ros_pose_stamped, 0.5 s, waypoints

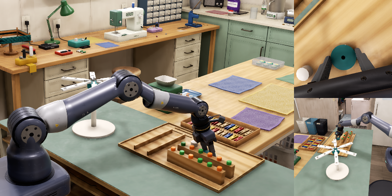R 744 -276 22, 31 -13 -94, -42 -91 -1, 57. Base. Camera -689 -1161 869, 71 61 -35, 66 -75 4
pose: {position: {x: 0.7444, y: -0.2760, z: 0.0218}, orientation: {x: 0.962, y: -0.215, z: 0.168, w: 0.032}}
gripper: {position: 0.0567}
base: {forward: 0.0000, left: 0.0000, turn_left: 0.000}

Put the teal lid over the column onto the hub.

pose: {position: {x: 0.7396, y: -0.2606, z: 0.0575}, orientation: {x: 0.965, y: -0.202, z: 0.167, w: 0.029}}
gripper: {position: 0.0467}
base: {forward: 0.0000, left: -0.0001, turn_left: 0.000}
